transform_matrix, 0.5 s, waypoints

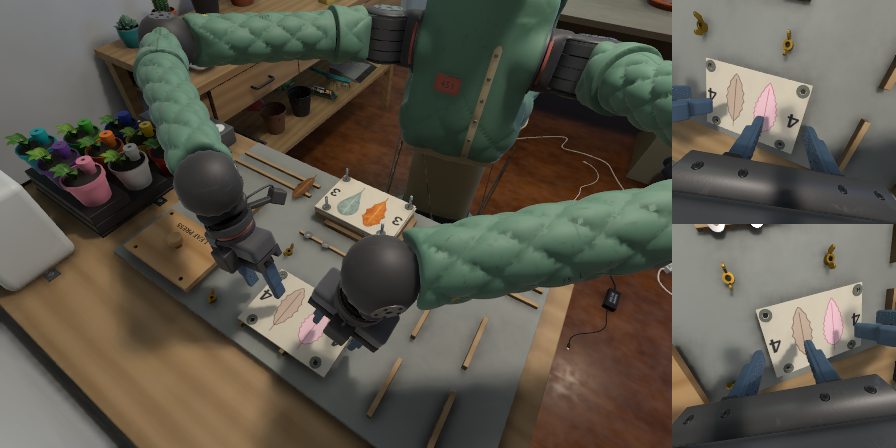R 816 -203 70, 5 27 -96, 17 95 27, 55. L 843 -58 69, -5 -27 -96, 17 95 -28, 56. Camera 1068 39 598, -60 -26 -75, -40 92 0
right matrix: -0.985 0.166 0.052 0.816 0.174 0.947 0.270 -0.203 -0.004 0.275 -0.962 0.070; gripper: 0.055
left matrix: -0.984 0.170 -0.049 0.843 0.177 0.946 -0.272 -0.058 0.000 -0.276 -0.961 0.069; gripper: 0.056

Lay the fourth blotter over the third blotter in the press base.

right matrix: -0.985 0.167 0.051 0.818 0.174 0.947 0.270 -0.203 -0.003 0.275 -0.961 0.038; gripper: 0.052
left matrix: -0.984 0.170 -0.049 0.844 0.177 0.946 -0.272 -0.058 0.000 -0.276 -0.961 0.040; gripper: 0.053
